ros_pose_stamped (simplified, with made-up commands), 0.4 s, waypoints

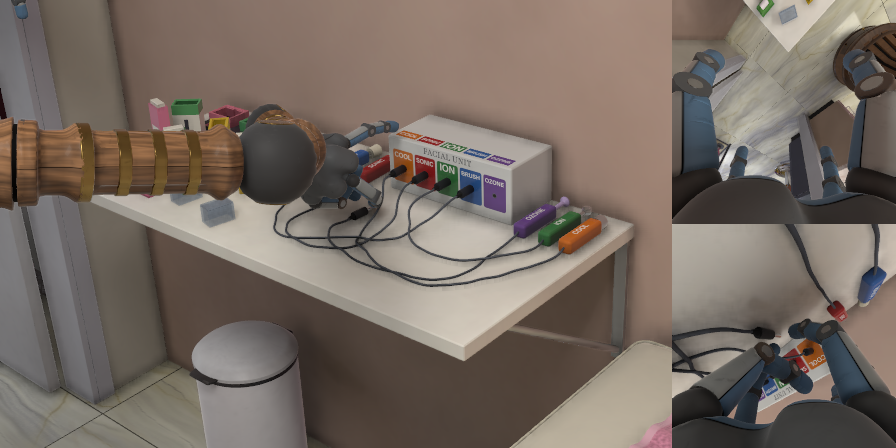R 934 -154 912, 71 -1 -71, 71 -1 71, 85, tips 0 34 122, 22 0 179, 0 139 161, -22 0 179. L 662 542 1244, 0 0 -100, 0 -100 0, 195, tips 0 110 179, 110 0 179, 0 -110 179, -110 0 179. Base. Camera -385 -1433 1783, 62 64 -45, 69 -72 -7
right_pose: {position: {x: 0.9339, y: -0.1541, z: 0.9117}, orientation: {x: 0.660, y: 0.647, z: 0.267, w: 0.273}}
right_gripper: {position: 0.0847}
right_thumb: {thumb_x: 0.0000, thumb_y: 0.0345, thumb_z: 0.1223}
right_index: {index_x: 0.0223, index_y: 0.0001, index_z: 0.1791}
right_middle: {middle_x: 0.0000, middle_y: 0.1387, middle_z: 0.1612}
right_ring: {ring_x: -0.0221, ring_y: 0.0002, ring_z: 0.1787}
left_pose: {position: {x: 0.6624, y: 0.5424, z: 1.2444}, orientation: {x: 1.000, y: 0.000, z: -0.001, w: 0.000}}
left_gripper: {position: 0.1954}
left_thumb: {thumb_x: 0.0000, thumb_y: 0.1098, thumb_z: 0.1788}
left_index: {index_x: 0.1098, index_y: 0.0000, index_z: 0.1788}
left_middle: {middle_x: 0.0000, middle_y: -0.1099, middle_z: 0.1788}
left_ring: {ring_x: -0.1098, ring_y: 0.0000, ring_z: 0.1788}
base: {forward: 0.0000, left: 0.0000, turn_left: 0.000}

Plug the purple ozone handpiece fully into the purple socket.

right_pose: {position: {x: 0.9207, y: -0.1627, z: 0.9079}, orientation: {x: 0.683, y: 0.652, z: 0.232, w: 0.232}}
right_gripper: {position: 0.0840}
right_thumb: {thumb_x: 0.0000, thumb_y: 0.0339, thumb_z: 0.1215}
right_index: {index_x: 0.0222, index_y: 0.0001, index_z: 0.1791}
right_middle: {middle_x: 0.0000, middle_y: 0.1401, middle_z: 0.1601}
right_ring: {ring_x: -0.0221, ring_y: 0.0002, ring_z: 0.1783}
left_pose: {position: {x: 0.6632, y: 0.5427, z: 1.2438}, orientation: {x: 1.000, y: 0.000, z: -0.001, w: 0.000}}
